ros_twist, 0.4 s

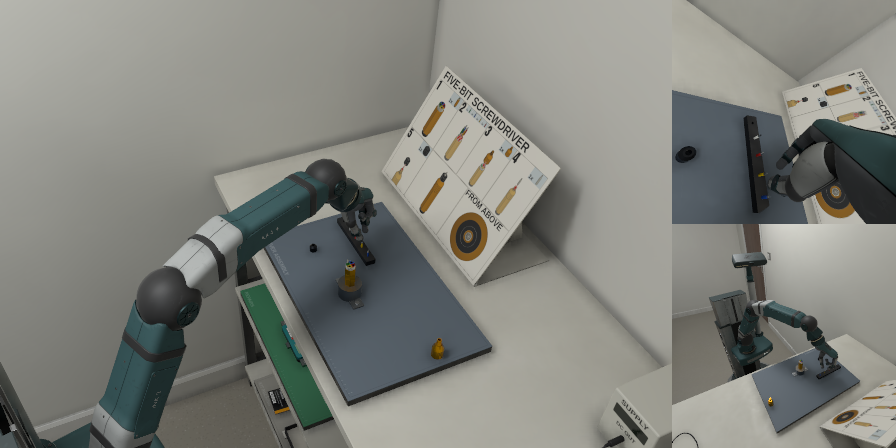R 677 144 77, 10 -19 -98, 88 48 -1, 4, tips 15 33 124, 16 61 126, 6 44 74. Camera 4 -702 1068, 43 60 -67, 82 -57 1

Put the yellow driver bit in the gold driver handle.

twist: {linear: {x: 0.003, y: 0.001, z: -0.018}, angular: {x: 0.00, y: 0.00, z: 0.00}}
gripper: {position: 0.004}
thumb: {thumb_x: 0.000, thumb_y: 0.000, thumb_z: 0.000}
index: {index_x: 0.000, index_y: 0.000, index_z: 0.000}
middle: {middle_x: 0.000, middle_y: 0.000, middle_z: 0.000}
